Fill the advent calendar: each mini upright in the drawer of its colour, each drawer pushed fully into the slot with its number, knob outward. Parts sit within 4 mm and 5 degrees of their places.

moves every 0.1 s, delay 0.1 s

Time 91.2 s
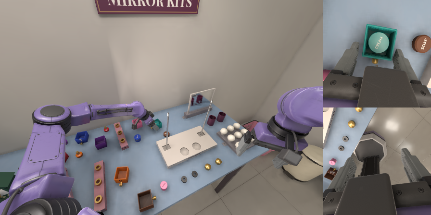C538 R575593302500600500592500462094e612533226 L485649390539588526556500417053e407570321

hold
L500498500
L500493499
L500487498
L498482495
L496479492
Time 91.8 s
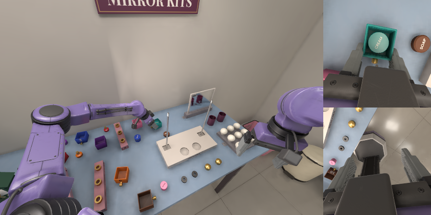C538 R575593301500600500592500462094e612533226 L485647389539588526556500417053e406569321

L494478489
L494479486
L493479485
L493479486
L493480486
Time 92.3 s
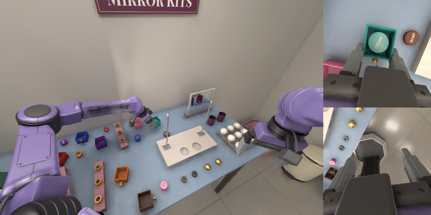C538 R575593301500600500592500462094e612533226 L483638384539588526556500417053e400566316

L494481486
L494482486e486501489
L494481487
L494481487
L494481487
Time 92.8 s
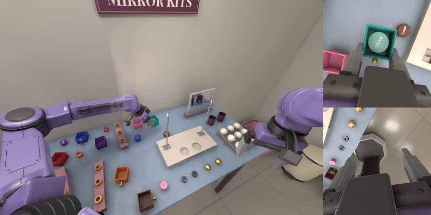C538 R575593302500600500592500462094e612533226 L480630379539588526556500417053e395565311

L494483487
L494484488
L495486490
L497489492
L498493495
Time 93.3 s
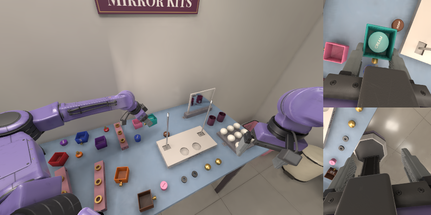C538 R575593302500600500592500462094e612533226 L478623374539588526556500417053e391566308

hold
hold
hold
hold
R500496500e500497500 L500496500e499498500
R500489500e500490500 L500489500e499491500
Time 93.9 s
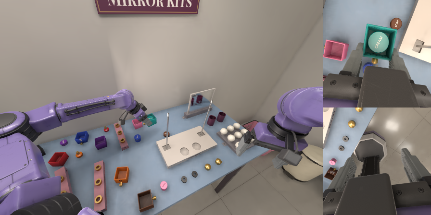C538 R575593301500600500592500462094e612533226 L477622373539588526556500417053e390566307

R500480500e500481500 L500480500e499483499
R500472500e499474499 L500472500e499475499
R500468499e499471499 L500468500e499472499
R500469499e499471499 L500468500e500471499
R500472500e500472500 L500471500e500473500
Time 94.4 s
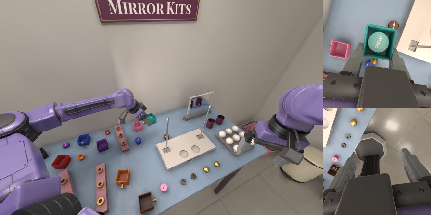C538 R575592302500600500592500462094e612533226 L477620373539588526556500417053e390566307

R500472500e500472500 L500472500e500472500
R500472500e500472500 L500472500e499472499
R500473500e500473500 L500473499e500472499
R500476500e501474500 L500475499e500474500
R500482500e502478501 L501481499e500477500
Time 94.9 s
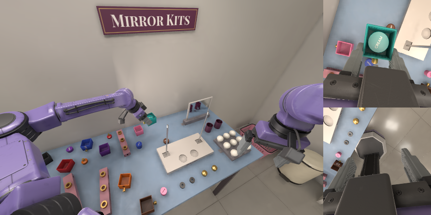C538 R575592302500600500592500462094e612533226 L477620373539588526556500417053e390566307

Re502486501 Le500485500
hold
hold
hold
hold
R500499499
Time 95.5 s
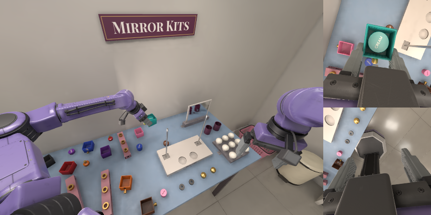C538 R575593302500600500592500462094e612534226 L478622373539588526556500417053e390566307

B500500505
B500500513
B500500521
L498500500 B500500529
R498499501 B500500536
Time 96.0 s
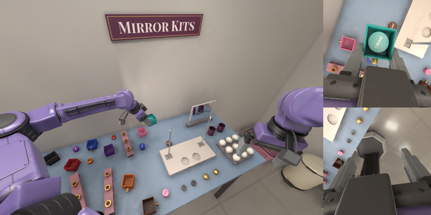C538 R575593302500600500592500462094e612534226 L477622373539589526556500417053e390566307

L498500500 B500500544
R499499500500499500500 B500500550
R499500500 B500500556
L499499500 B500500561
B500500567
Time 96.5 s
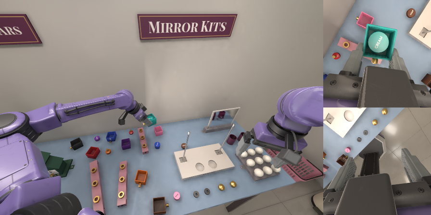C538 R575593302500600500593500463094e612533226 L477622373539589526556500417053e390566307

B500500571
B500500575
L499500499 B500500578
L499500499 B500500581
B500500583
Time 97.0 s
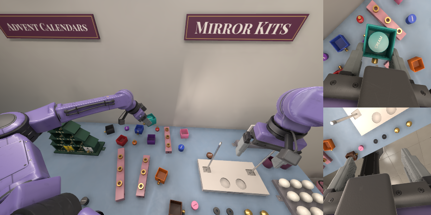C538 R575593302500600500593500463094e612533226 L477622373539588526556500417053e390566307

B500500584
B500500584
B500500583
B500500582
B500500580
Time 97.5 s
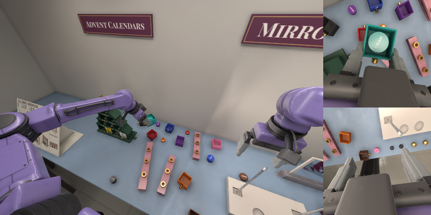C538 R575593302500600500593500463094e612533226 L477622373539588526556500417053e390566307

B500500578
B500500574
B500500570
B500500565
B500500559
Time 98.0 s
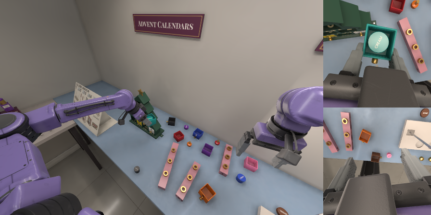C538 R575593302500600500593500463094e612533226 L477622373539588526556500417053e390566307

L501499500 B500500553
B500500547
B500500540
B500500533
R501500499 B500500525
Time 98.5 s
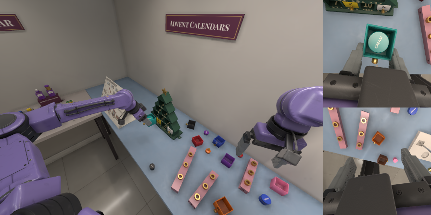C538 R575593302500600500593500463094e612533226 L477622373539588526556500417053e390566307

L502500499 B500500517
R502500499 B500500509
hold
L502499500
L501499500
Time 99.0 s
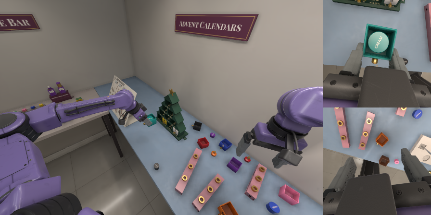C538 R575593302500600500593500463094e612534226 L477622373539588526556500417053e390566307

hold
hold
L502501504
L504503510
L507506516500499500500
L508508522
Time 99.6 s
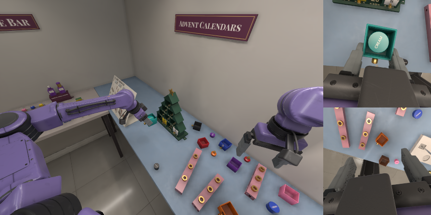C538 R575593302500600500593500463094e613534226 L478623375539589526556500417053e393565309

L509509525500498500500
L510509527
L510509528501498500500
L511509529
L511510530501498500500
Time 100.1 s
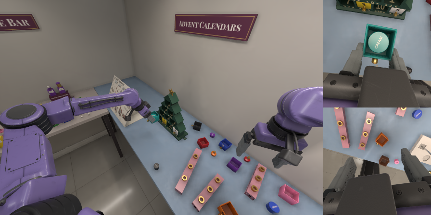C538 R575593302500600500593500463094e613534226 L482627386538589527558500418053e401563316

L512511532
L513512534500498500500e530507519
L514512536
L514513536500498499500
L514512535501498499500
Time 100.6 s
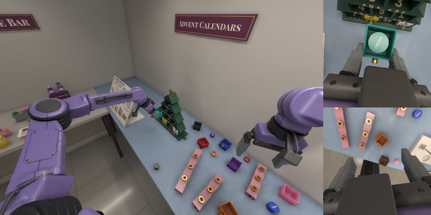C538 R575593302500600500593500463094e612534226 L487631400537589527559500420053e414565324

L512508527
L510504518
L506501509501499500500
hold
hold
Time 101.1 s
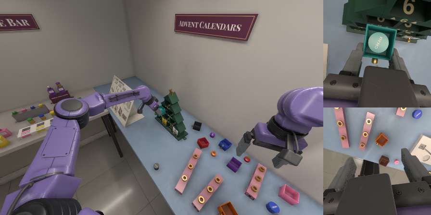C538 R575593302500600500593500463094e612534226 L492634409537588528561500421053e422568327

hold
hold
L501500500
L503499501
L505499503
L506499504
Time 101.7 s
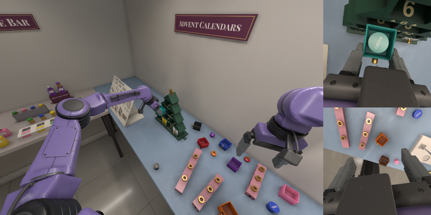C538 R575593302500600500593500463094e613534226 L492634409537588529561500421053e423568328

L506500504
L506500504
L506500504
L506499504
L505499505500499500500
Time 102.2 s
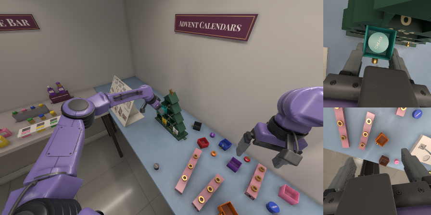C538 R575593302500600500593500463094e612534226 L495634411537588529561500421053e427568328

L506500504
L506500505
L506500504
L506499505
L506499504
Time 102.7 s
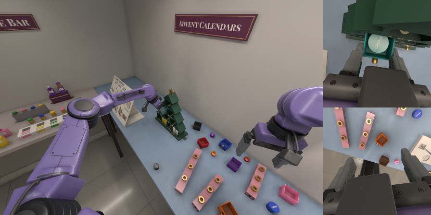C538 R575593302500600500593500463094e612534226 L497634413537588529562500421053e430569329

L506500505
L506500504
L506500504
L504499503
L503499502
